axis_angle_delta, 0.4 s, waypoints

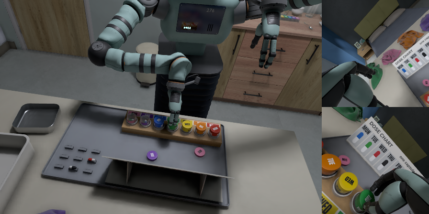R 462 -99 88, 0 0 -100, 99 -15 0, 24, tips 12 21 105, 18 58 105, 3 57 105. L 473 108 391, 0 0 -100, -100 0 0, 81, tips 13 10 103, 18 -89 104, 3 -90 105. Base. Camera 1042 -196 721, -71 5 -70, 0 100 7

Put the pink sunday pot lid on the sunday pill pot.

right position: 0.8 0.9 1.0; rotation: 0.02 0.03 -1.00 2.7; gripper: 2.7; thumb: 0.0 -0.3 0.0; index: 0.0 0.3 0.0; middle: 0.0 0.3 0.0
left position: 0.0 0.0 0.0; rotation: 0.96 -0.13 0.26 0.1
base: 0.0 0.0 0.0
